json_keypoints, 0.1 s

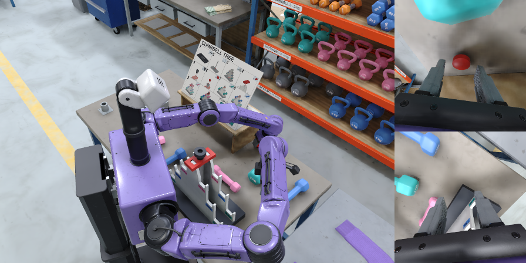R 474 -110 232, 0 0 -100, -45 -89 0, 50. L 666 261 38, -1 38 -93, -100 -3 0, 52. Base. Camera 37 -690 1181, 21 69 -70, 95 -30 -1
{"right": {"points": [473.9, -110.5, 352.5, 489.4, -79.0, 232.6, 458.3, -141.3, 232.4]}, "left": {"points": [667.8, 215.4, 149.3, 630.6, 259.3, 38.1, 702.2, 261.7, 38.2]}, "base": [0.0, 0.0, 0.000]}

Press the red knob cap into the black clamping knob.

{"right": {"points": [474.0, -110.6, 352.4, 489.5, -79.1, 232.5, 458.4, -141.4, 232.3]}, "left": {"points": [667.8, 219.0, 138.6, 630.8, 262.9, 27.3, 702.3, 265.3, 27.4]}}
